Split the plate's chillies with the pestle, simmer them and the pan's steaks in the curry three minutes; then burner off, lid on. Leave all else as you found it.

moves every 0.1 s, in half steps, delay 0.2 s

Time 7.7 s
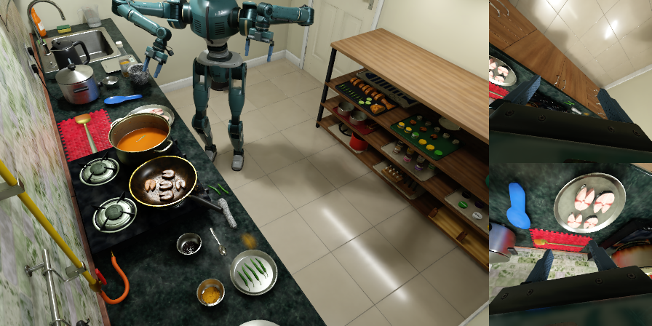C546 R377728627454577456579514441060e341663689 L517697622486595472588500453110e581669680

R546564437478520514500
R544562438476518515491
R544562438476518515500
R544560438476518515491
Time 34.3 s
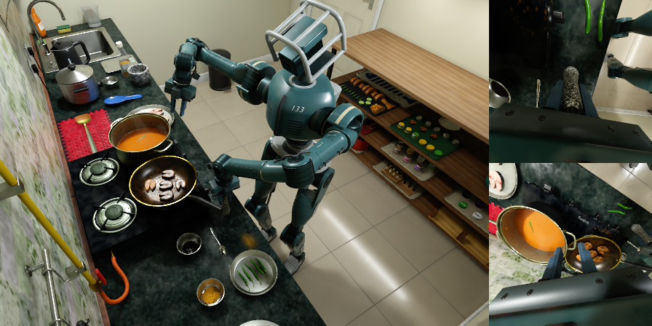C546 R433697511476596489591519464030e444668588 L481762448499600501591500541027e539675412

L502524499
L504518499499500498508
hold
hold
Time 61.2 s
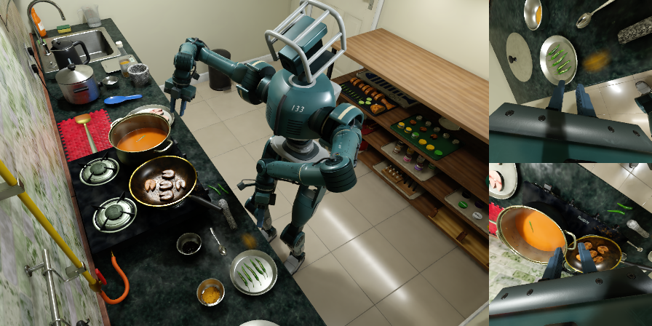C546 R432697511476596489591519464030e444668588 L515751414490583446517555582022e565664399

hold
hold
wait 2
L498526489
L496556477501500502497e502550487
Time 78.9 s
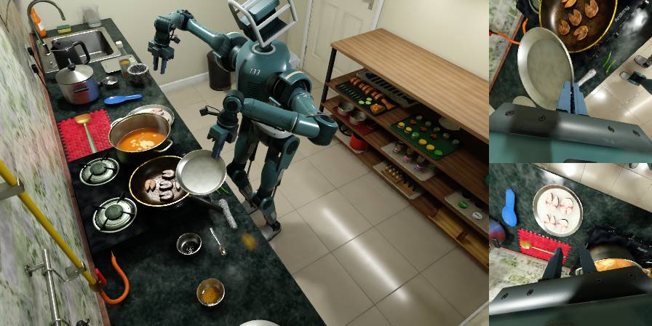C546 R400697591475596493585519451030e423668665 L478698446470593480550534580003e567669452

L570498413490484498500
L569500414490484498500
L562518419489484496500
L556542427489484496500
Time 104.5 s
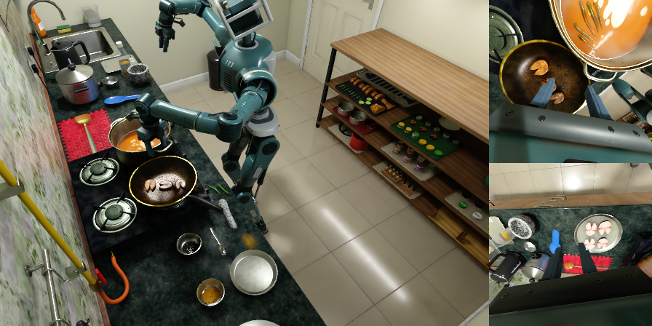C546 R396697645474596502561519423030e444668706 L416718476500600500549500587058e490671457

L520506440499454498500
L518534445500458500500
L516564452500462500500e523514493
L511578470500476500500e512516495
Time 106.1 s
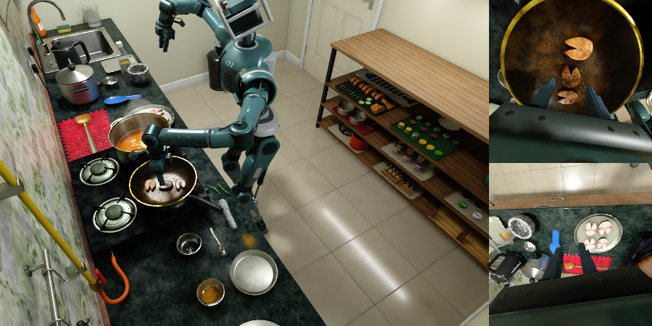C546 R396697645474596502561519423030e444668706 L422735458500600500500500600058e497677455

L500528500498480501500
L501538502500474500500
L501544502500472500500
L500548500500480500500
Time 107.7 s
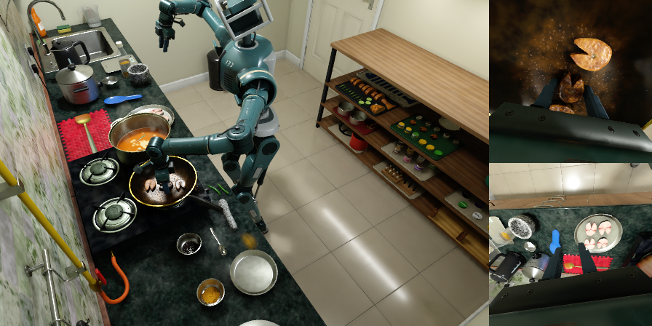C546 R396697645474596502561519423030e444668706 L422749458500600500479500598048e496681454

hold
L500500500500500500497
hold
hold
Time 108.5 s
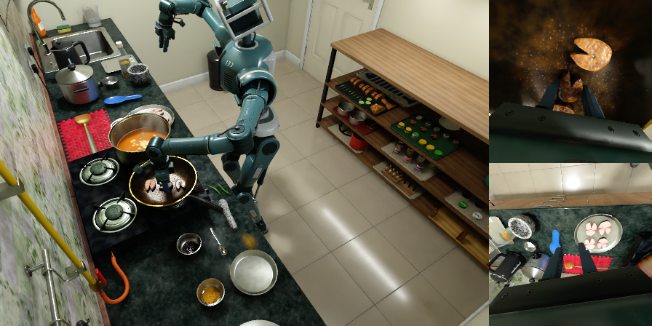C546 R396697645474596502561519423030e444668706 L422749458500600500479500598041e496681454

L500470500
L500440500
L498418501
L500410503
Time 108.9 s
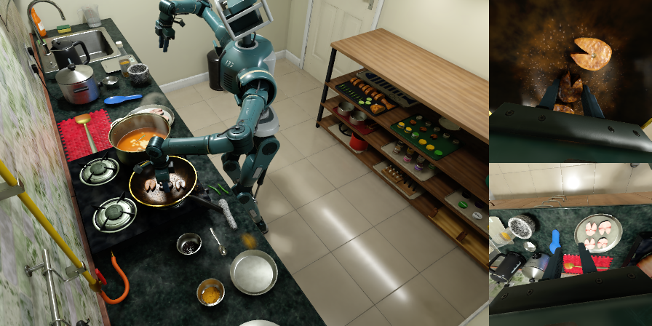C546 R396697645474596502561519423030e444668706 L422745458500600500479500598041e497679454

L491404511500498500500e491468505
L480408523502496499500e477464510
L457424542502490499500e453466517
L438444559500486500500e432468525
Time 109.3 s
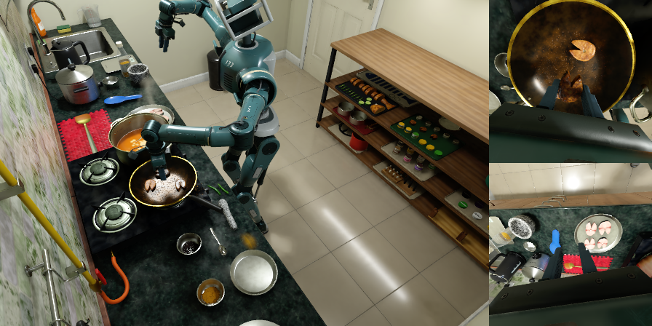C546 R396697645474596502561519423030e444668706 L421726460499600500478500598041e495673455

L424468574499482498500
L418488579500482500500
L415498585500480500500
L413502583500480500500
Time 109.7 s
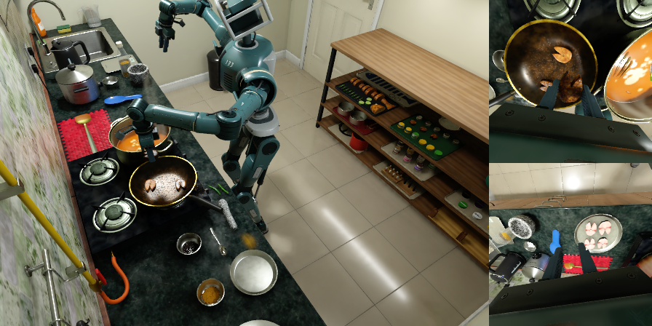C546 R396697645474596503561519423030e444668706 L408715473500600500468500595041e479667462

L413502586500480500500
L416504583501480502500
L421516577501482502500
L429536567500484500500
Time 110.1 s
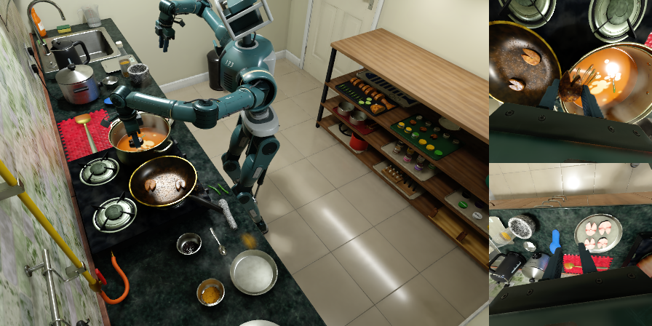C546 R396697645474596503561519423030e444668706 L389716491501600500454500589041e460666476

L453564546500490500500
L477584522498494501500
L493588504
L497584500
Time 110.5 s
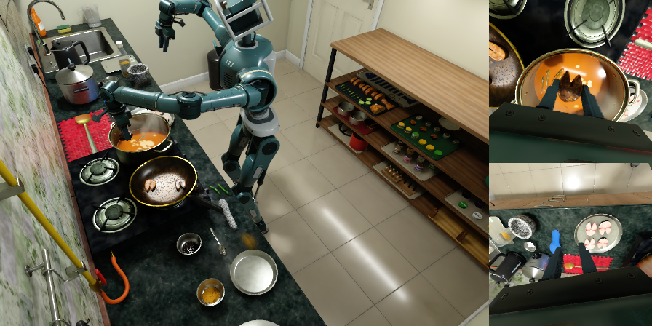C546 R396697645474596502561519423030e444668706 L377725504501600500445500584041e449672487

L499568498e500526497
L500552500500500500513e500516500
L501526502
hold
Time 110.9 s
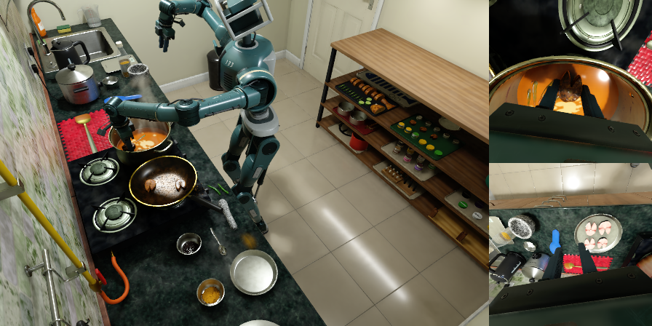C546 R396697645474596502561519423030e444668706 L376742504500600500445500583041e448678487

hold
L499494498
L499468498
L502436499
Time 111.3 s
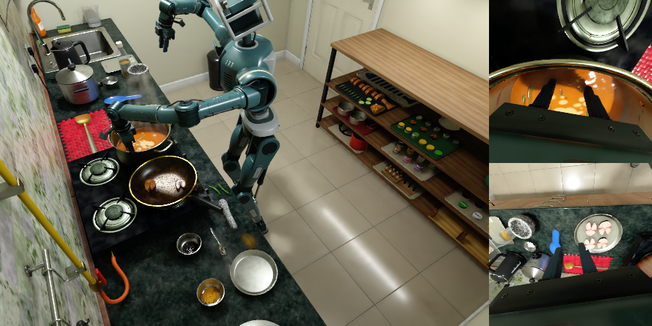C546 R396697645474596502561519423030e444668706 L376744504500600500445500583054e448679487

L508408491500496500500
L517396477500488500500
L532414454500474500500
L547442433500462500503
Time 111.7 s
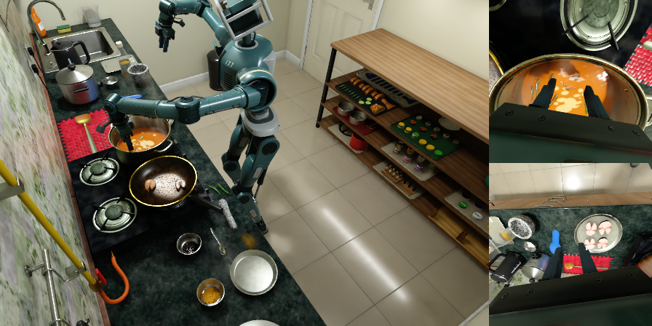C546 R396697645474596502561519423030e444668706 L377729503500600500443500582054e451670485

L555472420500456500500
L559490415502452499500
L557500416502452499500
L559502415500452500500
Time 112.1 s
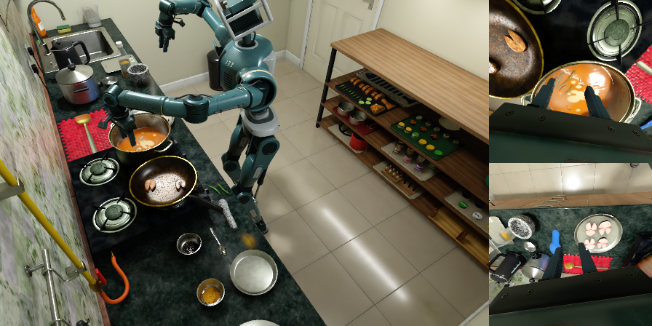C546 R396697645474596502561519423030e444668706 L387718488499600500422500563057e462667473

L559502415499454498500
L557506416499454498500
L552536426500458500500
L543566439500466500500e546522474
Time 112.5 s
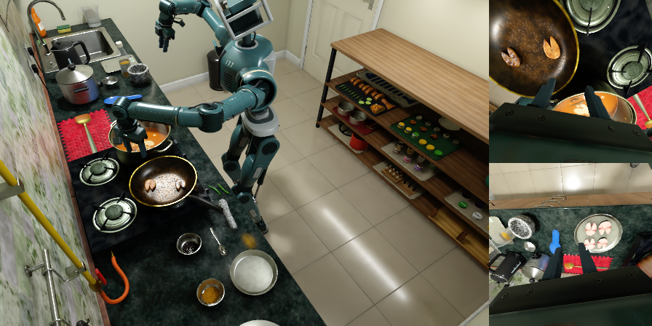C546 R396697645474596502561519423030e444668706 L399719470500600500405500532057e475668464

L525578462499478498500
L508568485
L502542496500498500500
hold
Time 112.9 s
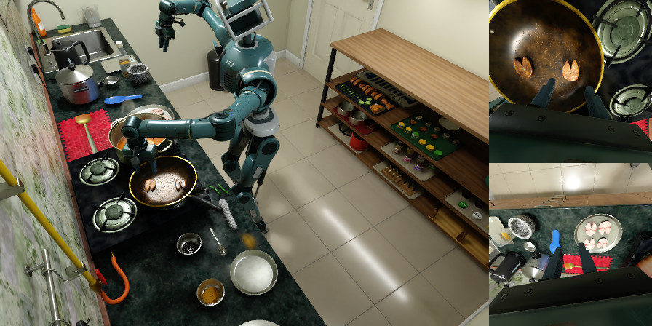C546 R396697645474596502561519423030e444668706 L407732459500600500401500511057e481673460

L500500500
hold
hold
hold
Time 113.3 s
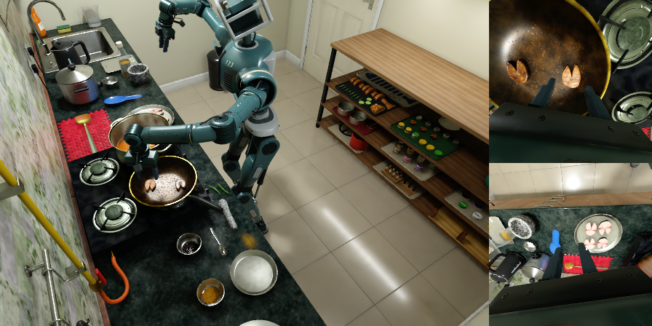C546 R396697645474596502561519423030e444668706 L407735459500600500401500510057e482674460

hold
hold
hold
hold
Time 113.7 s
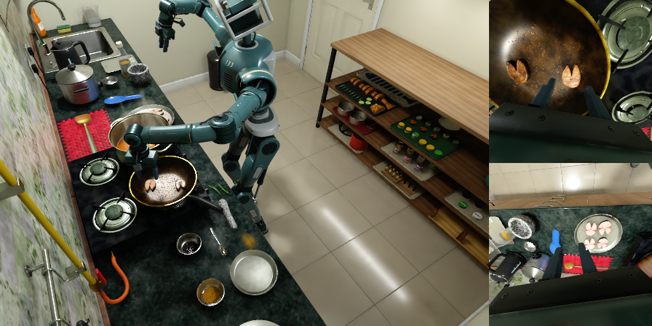C546 R396697645474596502561519423030e444668706 L407735459500600500401500511057e482674460

hold
hold
hold
hold
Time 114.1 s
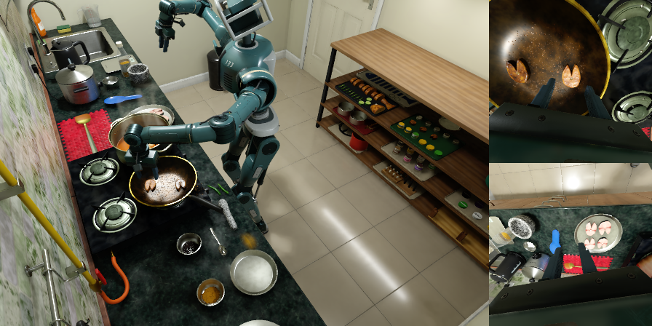C546 R396697645474596502561519423030e444668706 L407735459500600500401500511057e482674460

hold
hold
hold
hold
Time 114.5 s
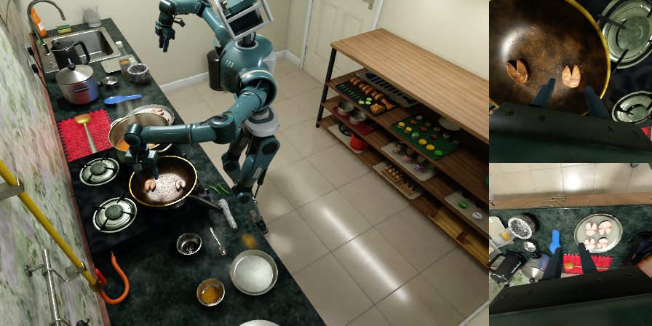C546 R396697645474596502561519423030e444668706 L407735459500600500401500511057e482674460

hold
hold
hold
hold
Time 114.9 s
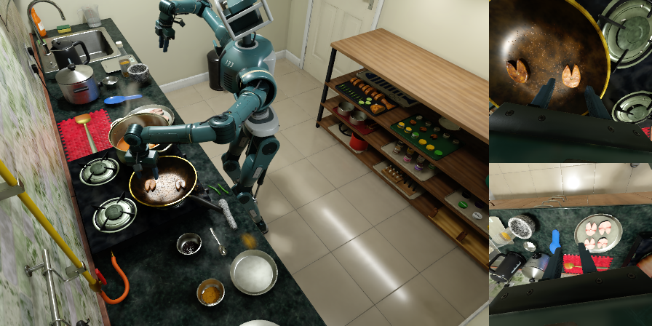C546 R396697645474596502561519423030e444668706 L407735459500600500401500511057e482674460

L500518500500494500500
L498536501500488500500
L497546500500486500500
L497546500500488500500
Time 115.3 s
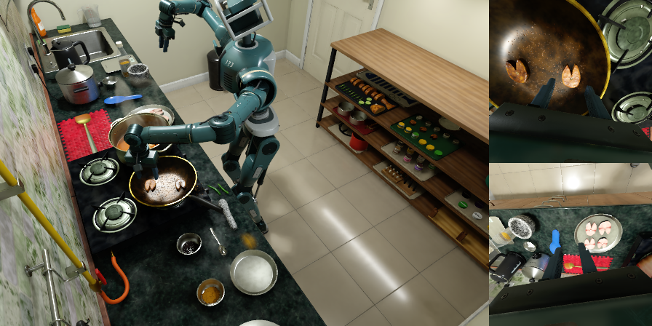C546 R396697645474596502561519423030e444668706 L407738459500600500400500508057e481675460

L500544500500492500500
L500538500
L500522500
L502514499502500499497
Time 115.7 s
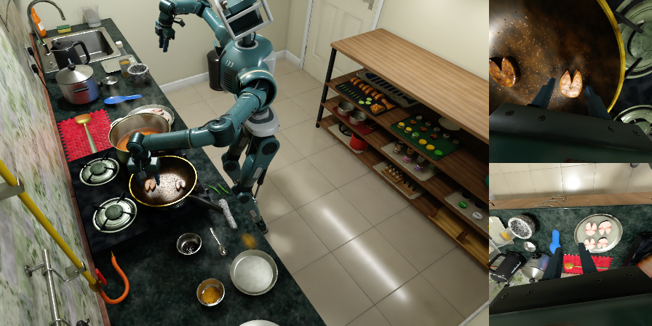C546 R396697645474596502561519423030e444668706 L406747459500600500400500500056e480678460

L502514499
hold
L504514499499500496497
hold
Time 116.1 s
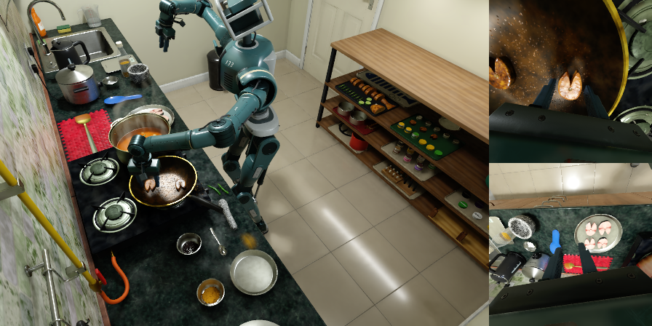C546 R396697645474596502561519423030e444668706 L406747459498600500400498500053e481679460

L506514500500500494497
hold
L506514500500500494497
hold
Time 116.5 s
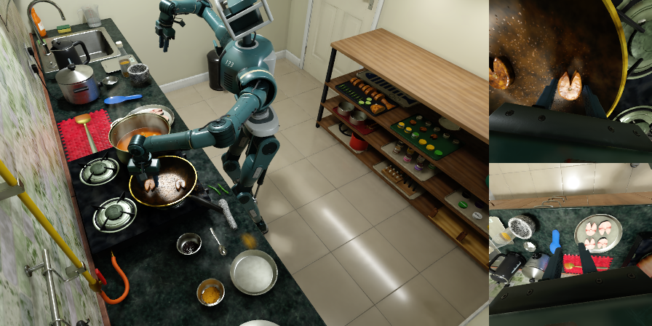C546 R396697645474596502561519423030e444668706 L406748459498600500400498500048e480679460

L504512499500502494497
hold
hold
hold
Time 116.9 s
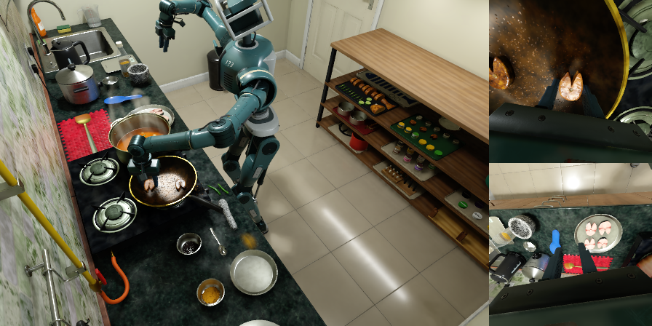C546 R396697645474596502561519423030e444668706 L406748459499600500400499500042e480679460

L506510500499500496497
L504510499500500497496
L504510499500500497500
hold
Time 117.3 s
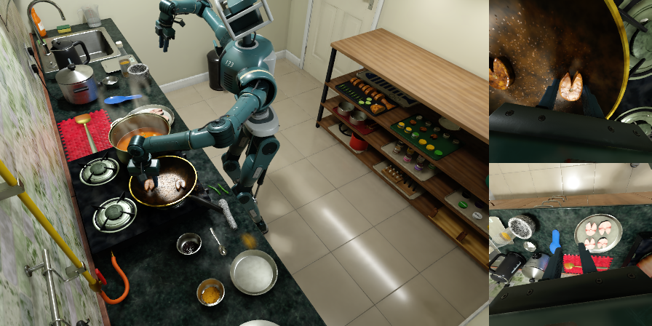C546 R396697645474596502561519423030e444668706 L406748459499600500400499500041e480679460

hold
L504480499
L504448499
L500416500
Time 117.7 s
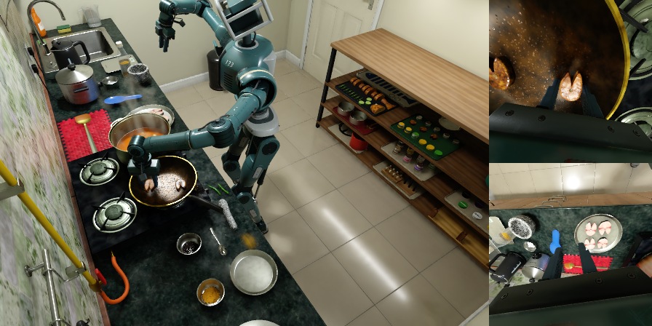C546 R396697645474596502561519423030e444668706 L406748459499600500400499500040e480678460

L500404506e501460504
L493402517
L488406532
L477426559
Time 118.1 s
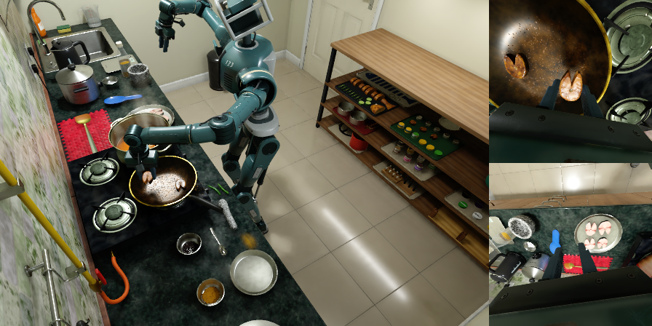C546 R396697645474596502561519423030e444668706 L406730459500600500400500500040e481671461

L467446584500498500500
L459472602
L455492607500498500500
L455514607500498500500
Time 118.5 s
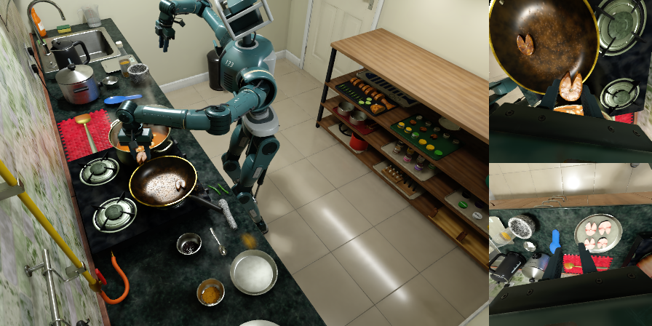C546 R396697645474596502561519423030e444668706 L401716474500600500400500499040e474665466

L460532598500498500500e449498539
L474560568502498499500
L486582533
L495592510
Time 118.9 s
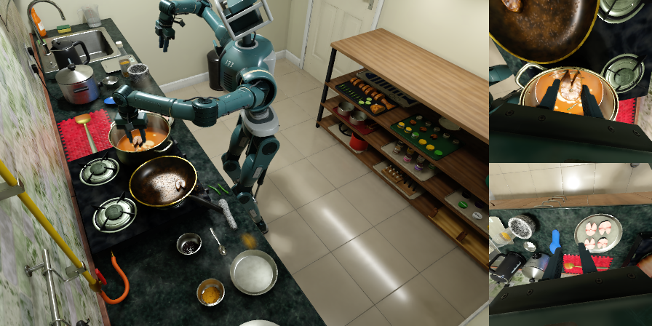C546 R396697645474597502561519423030e444668706 L392720495500600500400500498040e463666473

L498588501
L500572500
L500552500498500501513
L500526500
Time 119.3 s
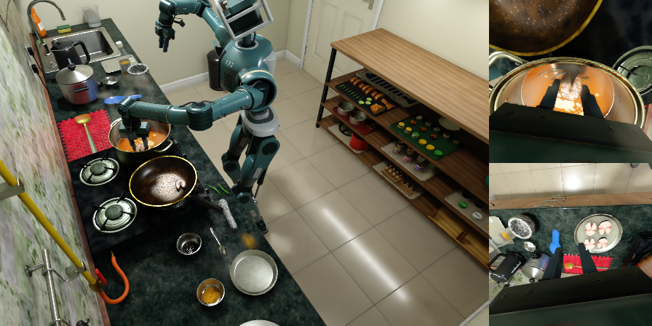C546 R396697645474596502561519423030e444668706 L391739498501600500400501498040e461674473

hold
hold
L500496500
L500472500
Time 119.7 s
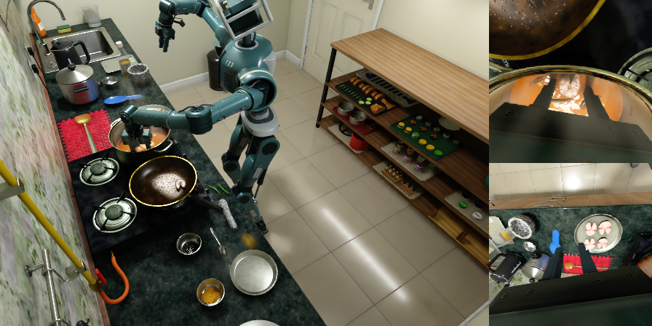C546 R396697645474596502561519423030e444668706 L391744498500600500400500498053e461675473

L502442499
L509414492
L521406482500498500500
L541416465
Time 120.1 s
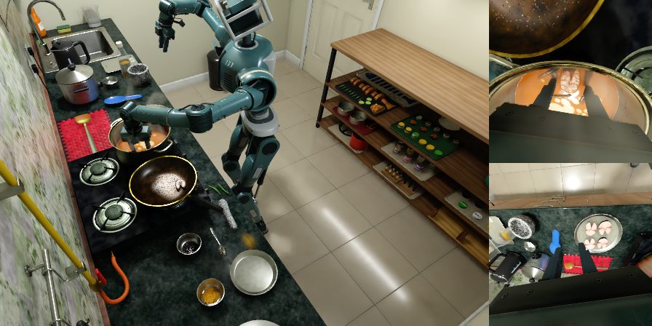C546 R396697645474596502561519423030e444668706 L391736498500600500400500498053e462671473

L563436448502498499500e565472462
L580464433502496499500
L589484426500496500500
L591498424499496498500
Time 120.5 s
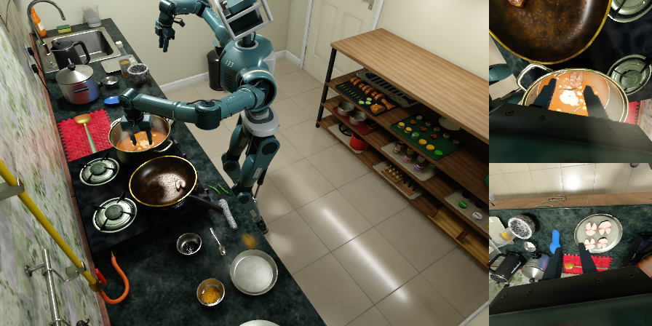C546 R396697645474597502561518423030e444668706 L402719489500600500400500496053e476665465

L589500426499496498503
L591504424499496498500
L587512427500496500500
L577540436502496499500
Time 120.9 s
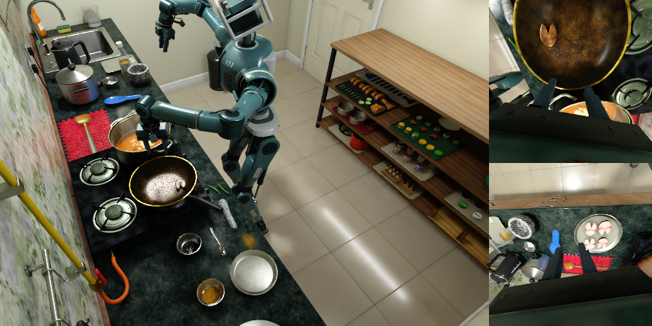C546 R396697645474597502561518423030e444668706 L421719473500600500400500493056e497670456

L559566452499496498500
L533576471499498498500
L512564490
L503538497
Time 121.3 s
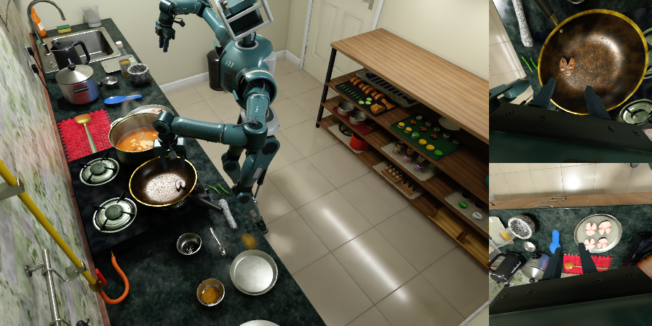C546 R396697645474596502561519423030e444668706 L436729460500600500401500490056e511678453

hold
hold
hold
hold
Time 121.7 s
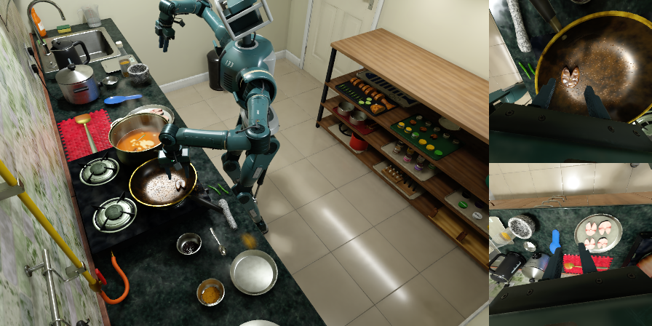C546 R396697645474596502561519423030e444668706 L436735459500600500400500490056e511679453

hold
hold
hold
L498518501
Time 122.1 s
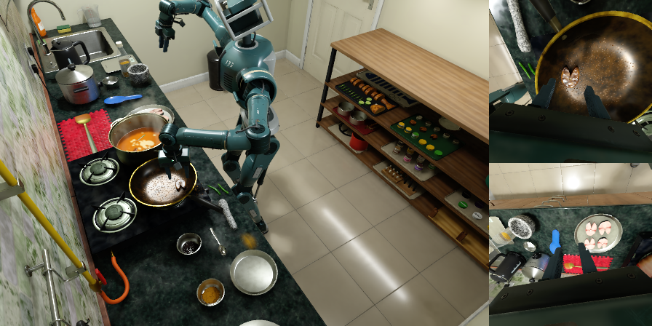C546 R396697645474596502561519423030e444668706 L436735459500600500400500490056e511679453

L498538501e493498501
L498548501
L497544500
L500544500
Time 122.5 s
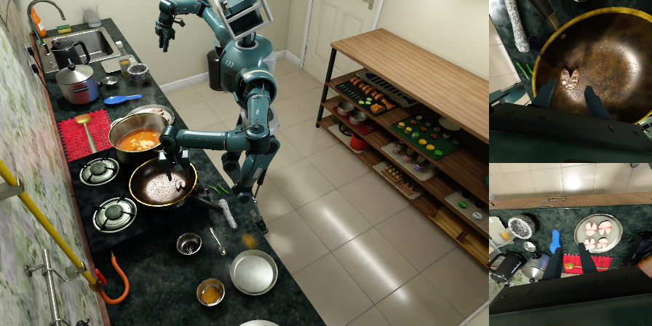C546 R396697645474596502561519423030e444668706 L436740460500600500400500490056e510679453

L500536500
L500522500
hold
hold
